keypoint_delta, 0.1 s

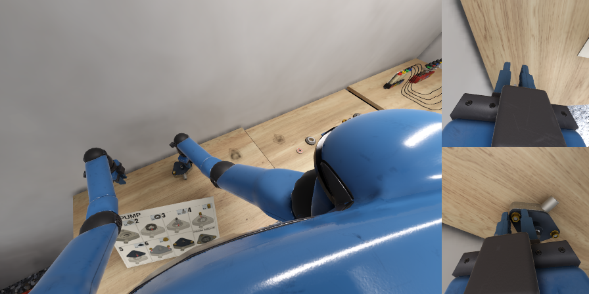R -185 857 480, 1 100 0, -33 0 -94, 23. L -502 793 351, 0 100 0, 19 0 -98, 20. Base. Head -28 55. Camera 910, 0 82 57, 100 0 0

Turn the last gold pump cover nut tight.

R500498500501501505498501496 L500500500 B500500500 E501500
